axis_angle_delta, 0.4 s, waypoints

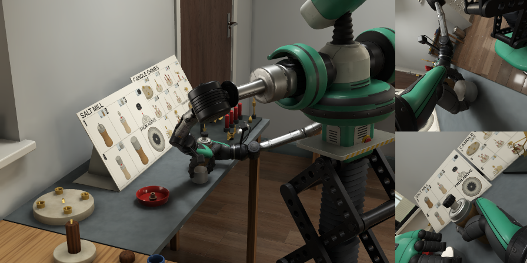R 426 285 65, 2 99 -10, 100 -1 5, 0, tips 15 37 121, 21 57 123, 5 39 115, -12 51 119, -28 80 109. L 345 319 34, 33 -7 -94, 3 100 -6, 48, tips 15 -14 124, 24 -77 126, 6 -78 125, -10 -40 64, -21 -40 57. Base. Camera -1098 1409 899, 75 -56 -37, -60 -80 0

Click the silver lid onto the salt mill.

right position: -0.1 -0.1 0.0; rotation: -0.67 0.75 0.03 1.4; thumb: 0.1 2.7 -1.1; index: -0.1 -1.4 -0.4; middle: 0.0 -0.3 -0.2; ring: 0.1 -0.3 -0.1; little: 0.0 0.0 0.0
left position: 0.1 0.1 6.6; rotation: 0.88 0.47 -0.02 0.4; gripper: 3.3; thumb: 0.5 -4.8 -1.7; index: -0.3 2.6 -0.7; middle: -0.1 2.4 -0.8; ring: 0.0 0.0 -0.5; little: 0.0 0.0 -0.3
base: 0.0 0.0 0.0
